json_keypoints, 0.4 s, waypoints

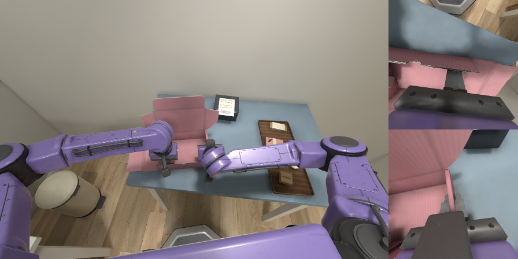R 473 -117 35, 71 -5 -71, -7 -100 0, 13. L 423 57 36, 9 -1 -100, 9 100 0, 0. Base. Head -8 53. Camera 124 -10 634, 60 -8 -80, -14 -99 0
{"right": {"points": [388.5, -110.7, 119.8, 474.5, -100.2, 35.0, 472.2, -133.4, 35.1]}, "left": {"points": [412.7, 57.7, 155.7, 424.1, 67.0, 36.1, 422.3, 47.1, 36.1]}, "base": [0.0, 0.0, 0.000], "head": [-0.139, 0.926]}

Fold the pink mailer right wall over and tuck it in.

{"right": {"points": [390.2, -109.3, 119.7, 475.9, -107.2, 35.1, 474.0, -127.5, 35.1]}, "left": {"points": [429.8, 96.3, 202.8, 439.1, 95.6, 82.7, 437.2, 75.7, 84.4]}, "base": [-0.1, 0.0, 0.000]}
